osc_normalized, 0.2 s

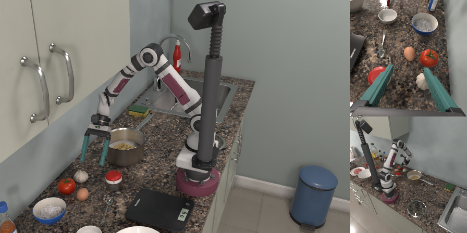R 380 154 113, -4 62 -78, 100 7 0, 70. Camera -249 1157 949, 26 -84 -48, -95 -32 4

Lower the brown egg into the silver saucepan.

[0.015, 0.124, -0.056, -0.032, 0.001, 0.210, -0.66]
